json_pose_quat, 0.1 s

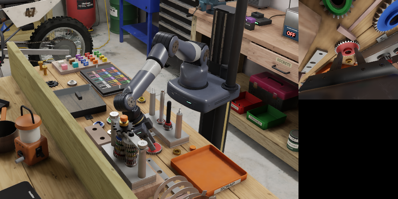R 587 268 28, -38 33 -86, -66 -75 0, 39. Base. Camera 1472 1212 959, -59 -65 -49, -75 66 3
{"arm": {"position": [0.587, 0.268, 0.028], "rotation": [0.092, -0.903, 0.341, 0.244], "gripper": 0.039}, "base": [0.000, 0.000, 0.000]}

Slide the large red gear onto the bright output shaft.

{"arm": {"position": [0.587, 0.268, 0.029], "gripper": 0.002}}
